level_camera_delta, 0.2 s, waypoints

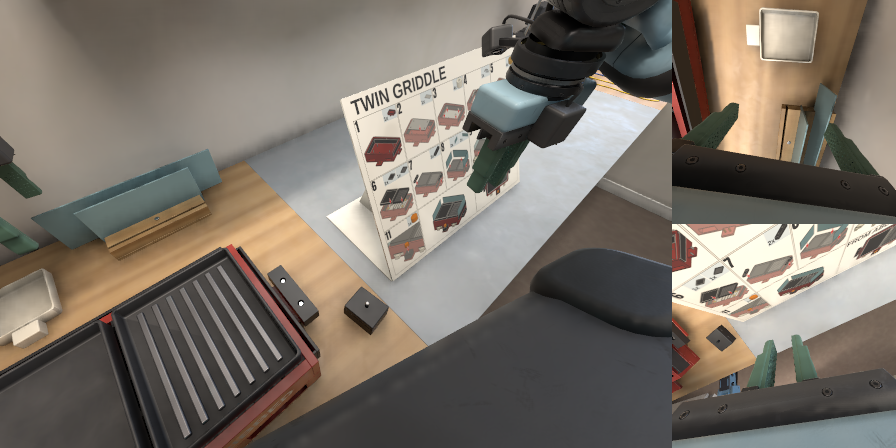R 198 235 274, 0 100 1, 91 0 42, 21. L -426 276 248, 0 100 0, -55 0 84, 110. Base. Head -25 50. Camera 428, 0 77 64, 100 0 0

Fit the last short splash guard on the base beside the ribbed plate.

R500500500 L501500500 B500500500 E501500
